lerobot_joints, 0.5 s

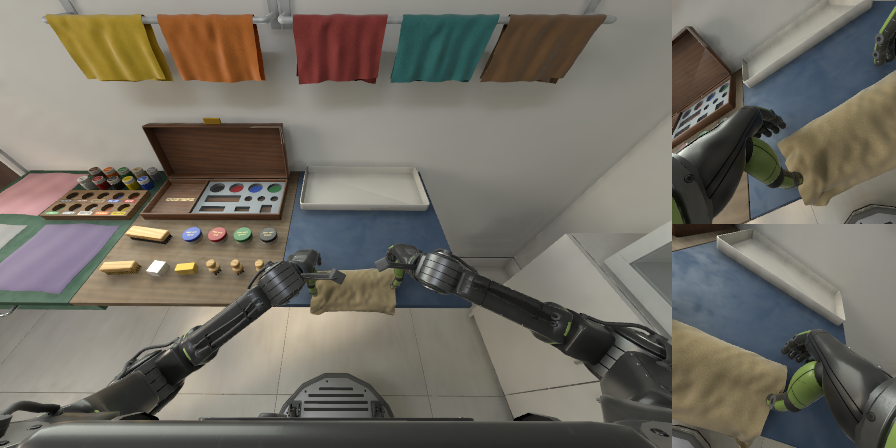R joints 31 49 -58 125 19 -74 73, 420 -158 837, 2 14 -99, 100 -6 2, 69, tips 15 5 124, 21 88 125, 4 89 125, -13 89 122, -27 87 110. L joints 18 24 -48 123 3 -86 57, 402 57 837, 4 -14 -99, -100 0 -4, 76, tips 15 -1 124, 21 -92 125, 4 -92 125, -13 -93 122, -27 -93 108. Torso joints 439. Base. Head 0 49. Camera 100 -1 1405, 66 0 -75, 0 -100 0
{"right_j1.pos": 31.1, "right_j2.pos": 49.3, "right_j3.pos": -58.4, "right_j4.pos": 124.8, "right_j5.pos": 18.7, "right_j6.pos": -73.5, "right_j7.pos": 72.6, "right_grip.pos": 71, "right_thumb_x.pos": 14.5, "right_thumb_y.pos": 4.8, "right_thumb_z.pos": 124.0, "right_index_x.pos": 21.2, "right_index_y.pos": 88.1, "right_index_z.pos": 125.0, "right_middle_x.pos": 3.7, "right_middle_y.pos": 88.5, "right_middle_z.pos": 125.0, "right_ring_x.pos": -12.6, "right_ring_y.pos": 88.8, "right_ring_z.pos": 121.6, "right_little_x.pos": -26.9, "right_little_y.pos": 87.3, "right_little_z.pos": 109.7, "left_j1.pos": 18.0, "left_j2.pos": 23.8, "left_j3.pos": -48.2, "left_j4.pos": 123.3, "left_j5.pos": 2.8, "left_j6.pos": -86.2, "left_j7.pos": 57.2, "left_grip.pos": 79, "left_thumb_x.pos": 14.8, "left_thumb_y.pos": -1.4, "left_thumb_z.pos": 124.2, "left_index_x.pos": 21.2, "left_index_y.pos": -92.4, "left_index_z.pos": 125.3, "left_middle_x.pos": 4.0, "left_middle_y.pos": -92.0, "left_middle_z.pos": 125.3, "left_ring_x.pos": -12.7, "left_ring_y.pos": -92.8, "left_ring_z.pos": 122.0, "left_little_x.pos": -27.1, "left_little_y.pos": -93.5, "left_little_z.pos": 107.5, "t1.pos": 438.7, "forward.pos": 0.0, "left.pos": 0.0, "turn_left.pos": 0.0, "pan.pos": 0.1, "tilt.pos": 48.7}

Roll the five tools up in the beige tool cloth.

{"right_j1.pos": 29.5, "right_j2.pos": 48.8, "right_j3.pos": -59.0, "right_j4.pos": 123.0, "right_j5.pos": 16.7, "right_j6.pos": -71.4, "right_j7.pos": 72.9, "right_grip.pos": 71, "right_thumb_x.pos": 14.6, "right_thumb_y.pos": 4.9, "right_thumb_z.pos": 124.0, "right_index_x.pos": 21.2, "right_index_y.pos": 88.3, "right_index_z.pos": 125.0, "right_middle_x.pos": 3.7, "right_middle_y.pos": 88.7, "right_middle_z.pos": 125.1, "right_ring_x.pos": -12.6, "right_ring_y.pos": 88.9, "right_ring_z.pos": 121.6, "right_little_x.pos": -27.8, "right_little_y.pos": 90.7, "right_little_z.pos": 108.5, "left_j1.pos": 16.7, "left_j2.pos": 23.2, "left_j3.pos": -48.5, "left_j4.pos": 121.2, "left_j5.pos": 1.2, "left_j6.pos": -84.6, "left_j7.pos": 58.4, "left_grip.pos": 79, "left_thumb_x.pos": 15.0, "left_thumb_y.pos": -1.6, "left_thumb_z.pos": 124.0, "left_index_x.pos": 21.2, "left_index_y.pos": -92.2, "left_index_z.pos": 125.0, "left_middle_x.pos": 4.0, "left_middle_y.pos": -92.2, "left_middle_z.pos": 125.3, "left_ring_x.pos": -12.0, "left_ring_y.pos": -92.2, "left_ring_z.pos": 121.5, "left_little_x.pos": -27.1, "left_little_y.pos": -93.6, "left_little_z.pos": 107.5, "t1.pos": 438.7, "forward.pos": 0.1, "left.pos": 0.0, "turn_left.pos": 0.0, "pan.pos": 0.1, "tilt.pos": 48.7}
